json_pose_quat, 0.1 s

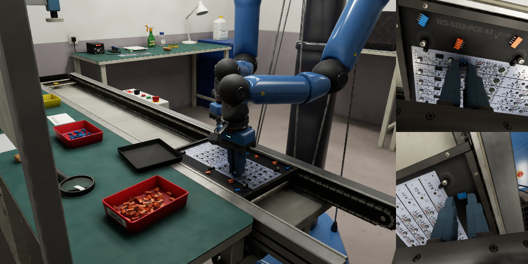R 341 -113 805, 0 -1 -100, -94 34 0, 18. L 489 33 803, -12 2 -99, -17 -98 0, 11. Base. Camera 1154 443 1215, -72 -59 -37, -64 77 0
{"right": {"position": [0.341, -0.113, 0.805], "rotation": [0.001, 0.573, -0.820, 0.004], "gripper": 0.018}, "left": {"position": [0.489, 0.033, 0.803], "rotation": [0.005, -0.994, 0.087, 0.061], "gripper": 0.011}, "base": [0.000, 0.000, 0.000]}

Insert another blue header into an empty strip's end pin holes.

{"left": {"position": [0.489, 0.033, 0.800], "gripper": 0.000}}
